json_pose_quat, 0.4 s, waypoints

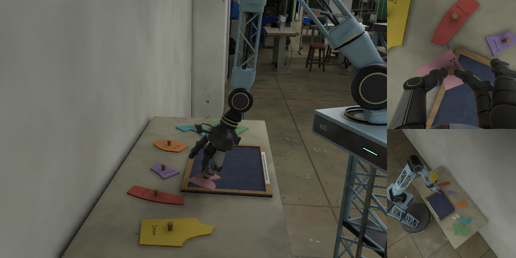R 494 -239 91, 36 -13 -93, -9 -99 10, 11, tips 0 -20 175, 30 96 176, 0 15 177, -30 96 176. Camera 941 917 681, -31 -89 -34, -95 32 1
{"arm": {"position": [0.494, -0.239, 0.091], "rotation": [0.059, 0.981, -0.036, 0.184], "gripper": 0.011, "thumb": [0.000, -0.020, 0.175], "index": [0.030, 0.096, 0.176], "middle": [0.000, 0.015, 0.177], "ring": [-0.030, 0.096, 0.176]}}

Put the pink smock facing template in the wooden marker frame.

{"arm": {"position": [0.501, -0.293, 0.087], "rotation": [0.011, 0.962, 0.190, 0.195], "gripper": 0.000, "thumb": [0.000, -0.006, 0.170], "index": [0.030, 0.097, 0.176], "middle": [0.000, -0.003, 0.169], "ring": [-0.030, 0.097, 0.176]}}
